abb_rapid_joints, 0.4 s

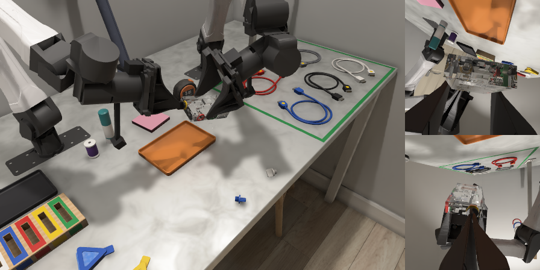R joints 17 -22 144 -4 36 -28, 320 -88 148, 26 93 -27, -97 25 -9, 3. L joints 30 29 79 61 26 -62, 349 -27 130, -38 -82 -43, 92 -30 -25, 60. Camera 738 -427 513, -54 54 -64, 72 69 -2
T_ROB_R: MoveAbsJ [17.2,-22.4,144.1,-4.0,36.1,-28.1], vmax, fine, tool0;
T_ROB_R: g_MoveTo 2.8;
T_ROB_L: MoveAbsJ [30.4,29.3,79.2,60.9,26.1,-62.3], vmax, fine, tool0;
T_ROB_L: g_MoveTo 59.6;

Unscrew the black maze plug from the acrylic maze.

T_ROB_R: MoveAbsJ [20.6,-29.6,151.3,-6.2,38.9,-68.6], vmax, fine, tool0;
T_ROB_R: g_MoveTo 35.8;
T_ROB_L: MoveAbsJ [30.4,29.3,79.2,60.9,25.5,-63.0], vmax, fine, tool0;
T_ROB_L: g_MoveTo 49.4;
